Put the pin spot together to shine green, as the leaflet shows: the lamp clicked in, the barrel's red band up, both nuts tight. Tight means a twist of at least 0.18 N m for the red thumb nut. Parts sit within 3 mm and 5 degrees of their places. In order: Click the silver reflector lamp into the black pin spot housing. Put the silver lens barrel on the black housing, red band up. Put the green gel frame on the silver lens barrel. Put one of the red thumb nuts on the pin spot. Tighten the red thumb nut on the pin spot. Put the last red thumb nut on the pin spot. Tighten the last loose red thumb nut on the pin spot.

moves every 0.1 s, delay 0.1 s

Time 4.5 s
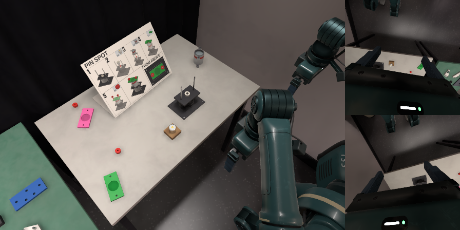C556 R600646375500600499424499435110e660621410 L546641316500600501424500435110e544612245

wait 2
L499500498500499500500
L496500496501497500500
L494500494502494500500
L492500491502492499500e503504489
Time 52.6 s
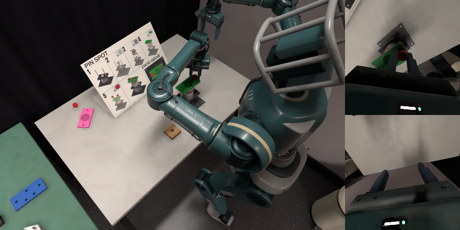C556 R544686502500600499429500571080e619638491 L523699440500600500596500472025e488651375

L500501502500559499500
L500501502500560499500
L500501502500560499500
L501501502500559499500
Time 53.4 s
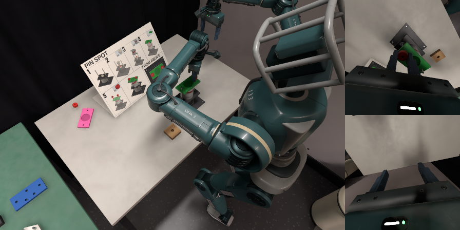C556 R544686502500600499430500571080e619638491 L523699440500600500456500410024e488654375

L501501501499560500500
L501500501499560500500
L501500501499560500500
L501500501500555500500
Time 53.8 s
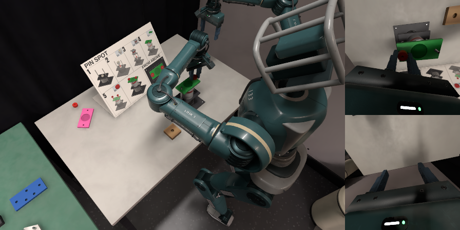C556 R544687502500600499429500571080e619638491 L523699441500600500403500477024e488655376

L501500501500534500500
L500500500500514500500
hold
hold
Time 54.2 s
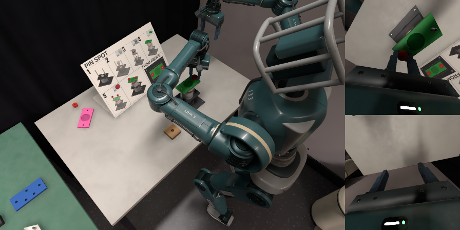C556 R544687502500600499430500571080e619638491 L523699441500600500402500519024e488656376

L500500501500480500515
L500500501500460500500
L500500500500448500500
L499500499500444500500
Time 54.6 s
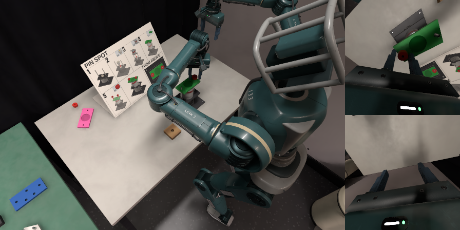C556 R544687502500600499430500571080e619638491 L523699441500600500402500482040e488655376

L499500499501441500500
L500500500501441500500
L500500500500442500500
L500500500500441500500
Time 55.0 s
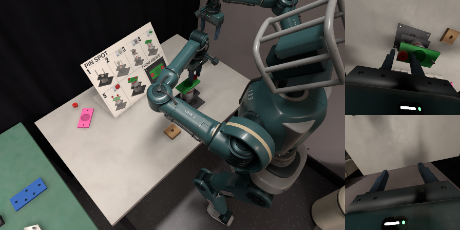C556 R544687502500600499429500571080e619638491 L523699441500600500441500419039e488655375

L500500499500441500500
L500500499500441500500
L500500500500441500500
L500500500500442500500
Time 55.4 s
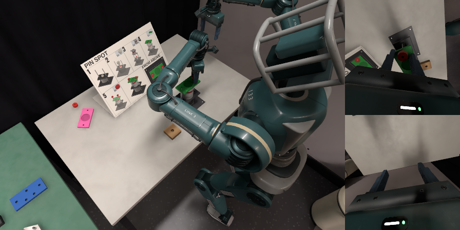C556 R544687502500600499429500571080e619638491 L523699440500600500535500406039e488653375

L500500500500441501500
L500500499500441501500e501492500
L501500500500442500500
L500499500500442500500
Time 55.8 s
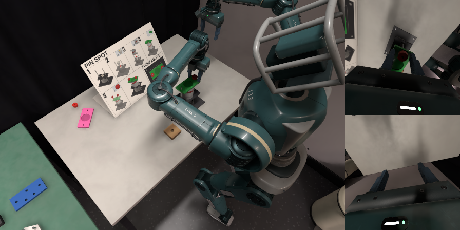C556 R544687502500600499430500571080e619638491 L523699440500600500594500466039e488651375

L500500500500441500500
L501500500500442501500
L501500500500441501500
L501500500501441501500
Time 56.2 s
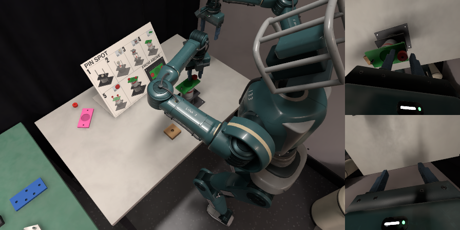C556 R544687502500600499430500571080e619638491 L523699440500600500586500551039e488649375

L500500500501441500500
L500500500500445500500
L500500500500466500500
L500500500500488500500
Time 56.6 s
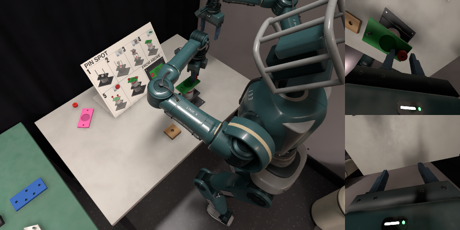C556 R544686502500600499429500571080e619638491 L523699440500600500529500596039e488647375

hold
hold
L500500501500500500460
hold
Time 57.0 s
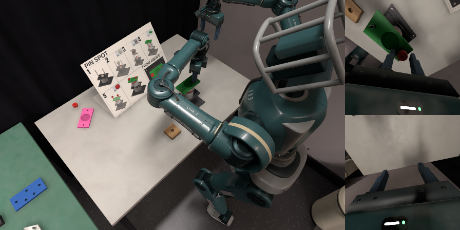C556 R544687502500600499429500571080e619638491 L523699440500600500518500598039e488647375

L500500500
hold
hold
hold
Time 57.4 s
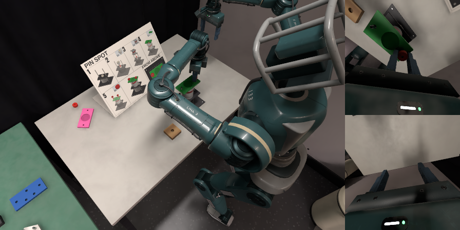C556 R544687502500600499429500571080e619638491 L523699440500600500518500598025e488647375

L500500501500504500500
L500500501500524500500
L500500501500545500500
L500500500500556500500
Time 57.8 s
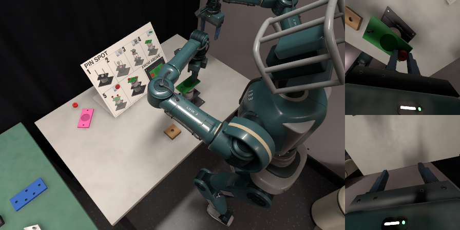C556 R544686502500600499429500571080e619638491 L523699440500600500550500587025e488648375

L500500500500558499500
L500500501500559499500
L500500501500558500500
L500500501500558500500
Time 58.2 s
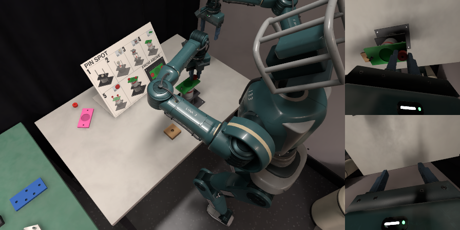C556 R544686502500600499429500571080e619638491 L523699440500600500598500519025e488650375

L500500501500558499500
L500500501500558499500
L500500501500558499500
L500500501500557499500
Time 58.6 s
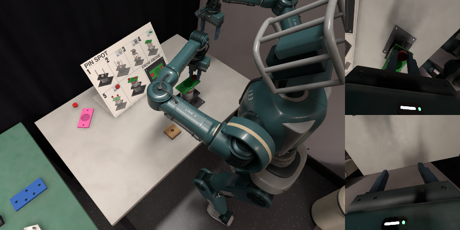C556 R544686502500600499429500571080e619638491 L523699440500600500579500439025e488652375

L500500501500558499500
L500500501500558499500
L500500501499558500500
L500500502499557500500
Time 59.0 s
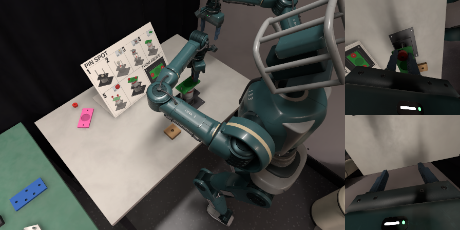C556 R544686502500600499429500571080e619638491 L523699440500600500504500400025e488654375

L500500502500557499500
L500500502500558499500
L500500502500558500500
L500500502500558500500
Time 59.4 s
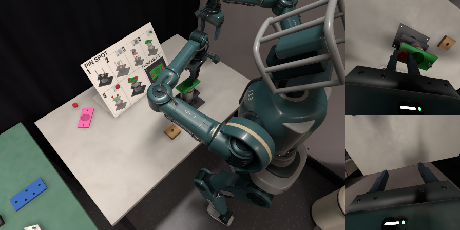C556 R544686502500600499429500571080e619638491 L523699440500600500428500431025e488655376

L501500502500558500500
L501500501500558500500
L501500501500554500500
L501500501500534500500
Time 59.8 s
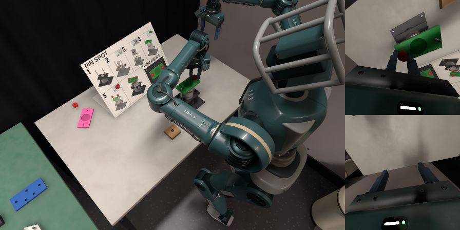C556 R544686502500600499429500571080e619638491 L523700441500600500400500507025e488656376

L500500501500513500500
hold
hold
L500500501500485500515
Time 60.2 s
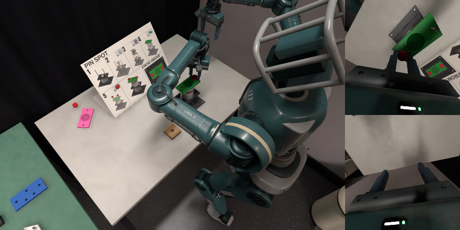C556 R544686502500600499429500571080e619638491 L523700441500600500402500519025e488656376

L501500501500469500500
L500500501500455500500
L500500500500446500500
L499500499501442500500
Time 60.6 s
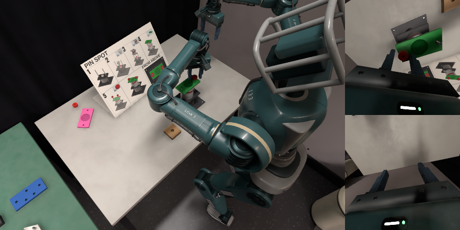C556 R544687502500600499430500571080e619638491 L523699441500600500409500460040e488655376

L500500499500441500500
L500500500500441500500
L500500500500441500500
L500500499500442500500
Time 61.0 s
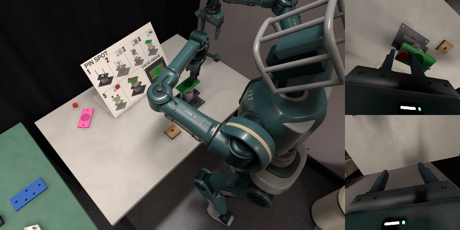C556 R544687502500600499430500571080e619638491 L523699441500600500473500404040e488654376

L500500499500441500500
L500500500500441501500
L500500500500441501500
L500500500500442500500e500493499
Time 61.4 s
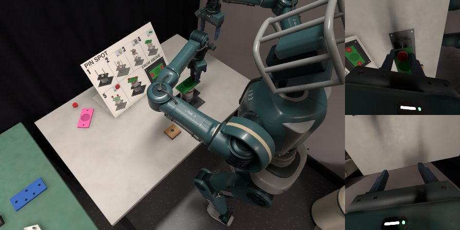C556 R544687502500600499429500571080e619638491 L523699440500600500556500417040e488653375

L500500500501441500500
L501500500501441500500
L501500500500441500500
L500500500500441500500
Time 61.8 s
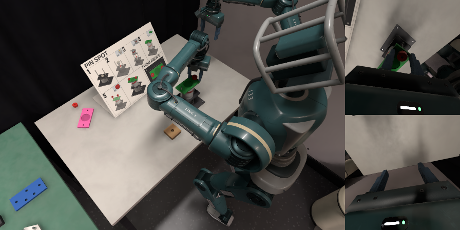C556 R544687502500600499429500571080e619638491 L523700440500600500599500489040e488651375

L500500500500440501500
L500500500500442500500
L501500500500442500500
L500500500500441500500
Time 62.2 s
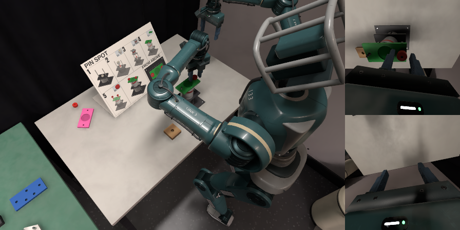C556 R544687502500600499429500571080e619638491 L523700440500600500572500569040e488649375

L500500500500441500500
L500500500500442500500
L500500500500441500500
L500500500500441501500
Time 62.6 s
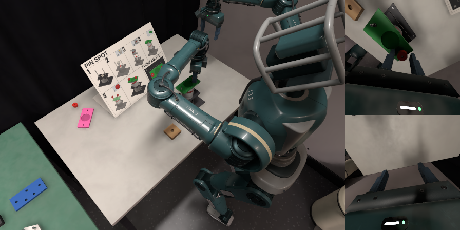C556 R544687502500600499430500571080e619638491 L523700441500600500493500600040e488647375

L500500501500445501500
L500500501500465500500
hold
hold
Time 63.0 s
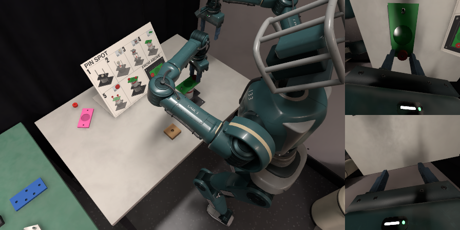C556 R544687502500600499430500571080e619638491 L523700441500600500444500583040e489645375

L500500500500500500500
hold
hold
L500500500500500500460
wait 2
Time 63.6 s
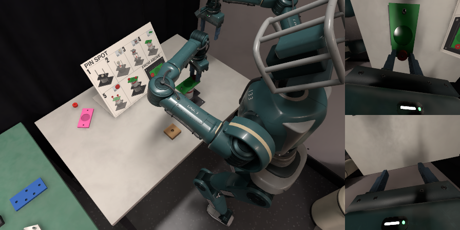C556 R544687502500600499429500571080e619638491 L523700441500600500443500582026e489645375

L500500500
L500500500500504500500
L500500500500524500500
L500500500500545500500
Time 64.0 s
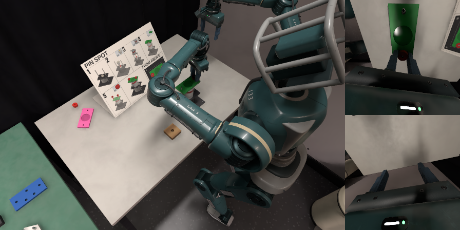C556 R544687502500600499429500571080e619638491 L523700441500600500449500586025e489645375

L500500500500555500500
L500500500500556500500
L500500500500556499500
L500500500499556499500
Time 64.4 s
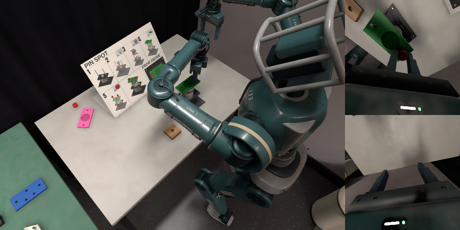C556 R544686502500600499429500571080e619638491 L524700440500600500536500593025e488648375

L500500501500557500500
L500500501500558500500
L500500501500556500500
L500500501500557500500
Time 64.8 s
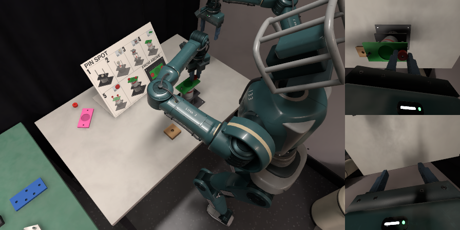C556 R544686502500600499429500571080e619638491 L523700440500600500590500544025e488650375

L500500502500557500500
L501500502500557499500
L501500502500557499500
L501500502500557499500
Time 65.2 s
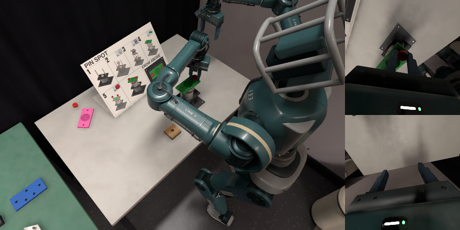C556 R544686502500600499429500571080e619638491 L523700440500600500588500453025e488652375

L501500502500557499500
L502500502500557499500
L502500501500558499500
L502500501500558499500
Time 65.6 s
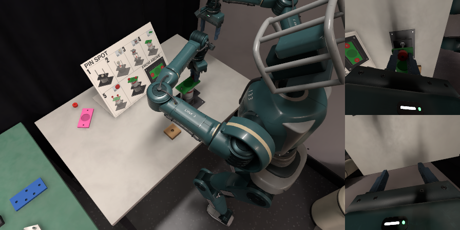C556 R544687502500600499429500571080e619638491 L523700440499600500523500403025e487654375

L502500501499557499500
L502500501499557499500
L502500501499557499500
L502500500499558499500
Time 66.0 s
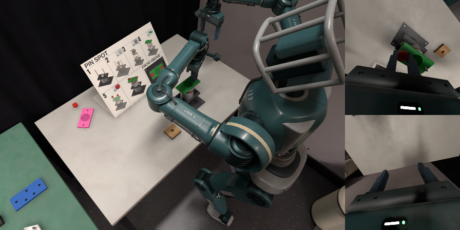C556 R544687502500600499430500571080e619638491 L523700441500600500443500418025e488655375

L502500500499557500500
L502500500499558500500
L502500500499557500500
L502500500500553500500
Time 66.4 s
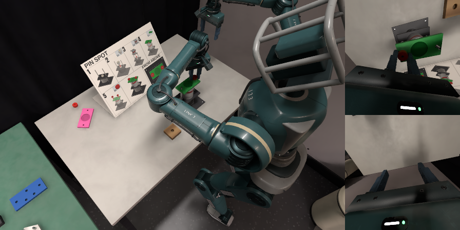C556 R544687502500600499429500571080e619638491 L523700441500600500401500489025e488656376

L501500500500533500500
L501500500500513500500
hold
hold
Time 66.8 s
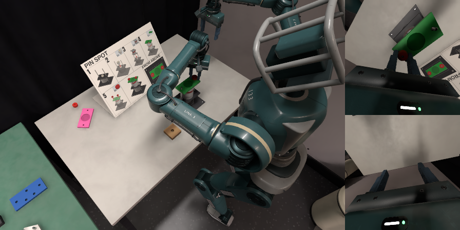C556 R544687502500600499429500571080e619638491 L523700441500600500402500519025e488656376

L500500500500485500515
L500500500500469500500
L500500500500455500500
L499500500500446500500
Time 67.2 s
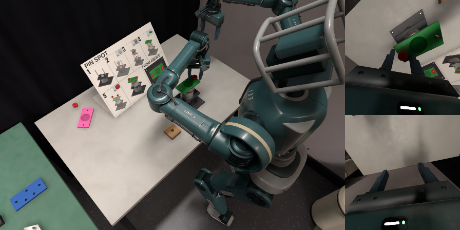C556 R544687502500600499430500571080e619638491 L523700441500600500402500479040e488656376

L499500500500442500500
L499500499500441500500
L500500499500441500500
L500500499500441500500
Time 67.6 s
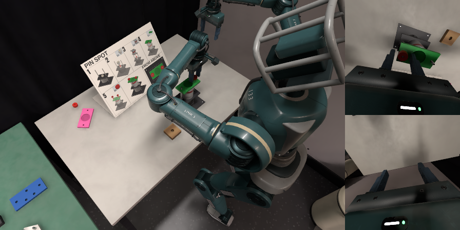C556 R544687502500600499429500571080e619638491 L523700441500600500452500412040e488655375

L500500500500441500500
L500500500500441500500
L500500499500441500500
L500500499500441501500
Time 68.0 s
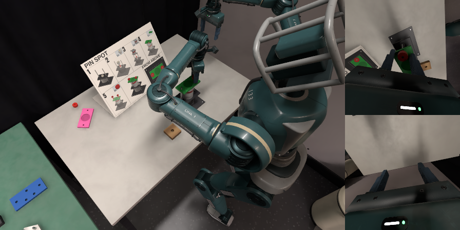C556 R544687502500600499429500571080e619638491 L523700440500600500538500407040e487654375

L500500500500442501500e501493500
L501500500500442500500
L501500500501442500500
L500500500500441500500
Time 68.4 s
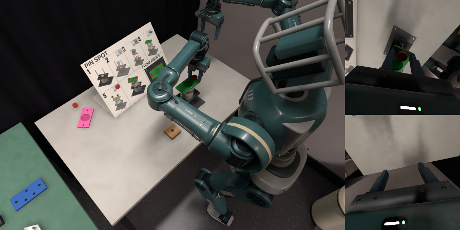C556 R544687502500600499430500571080e619638491 L523700440500600500595500468040e488652375

L500500500500441500500
L500500500500441501500
L501500500500441501500
L501500500500442500500
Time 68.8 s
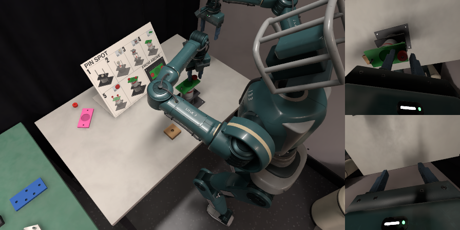C556 R544686502500600499430500571080e619638491 L523700440500600500590500543040e488651375

L500500500500441500500
L500500500500440500500
L500500501500441501500
L500500501500442501500
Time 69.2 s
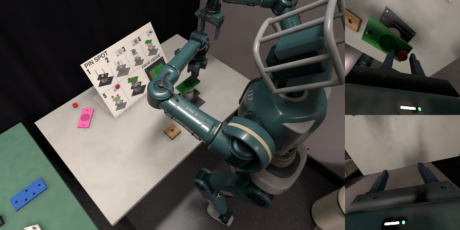C556 R544687502500600499429500571080e619638491 L523700440500600500514500599040e488648375

L500500500500441500500
L500500500500445500500
L500500500500466500500
L500500500500487500500
